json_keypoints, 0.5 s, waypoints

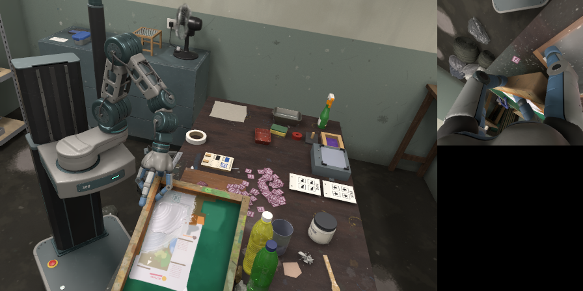R 359 152 185, 31 -35 -88, 76 65 0, 20, tips 0 -20 156, 97 0 156, 0 20 157, -98 0 156. Camera 1109 -253 1006, -61 56 -57, 61 78 12
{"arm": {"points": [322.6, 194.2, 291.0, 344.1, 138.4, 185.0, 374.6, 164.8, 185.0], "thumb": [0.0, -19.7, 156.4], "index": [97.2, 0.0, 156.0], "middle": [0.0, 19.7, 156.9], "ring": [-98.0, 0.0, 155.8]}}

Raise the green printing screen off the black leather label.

{"arm": {"points": [330.6, 186.3, 326.3, 363.3, 128.8, 225.4, 382.6, 145.5, 225.3], "thumb": [0.0, 1.5, 144.4], "index": [96.8, 0.0, 156.2], "middle": [0.0, -12.1, 135.5], "ring": [-97.4, 0.0, 156.2]}}
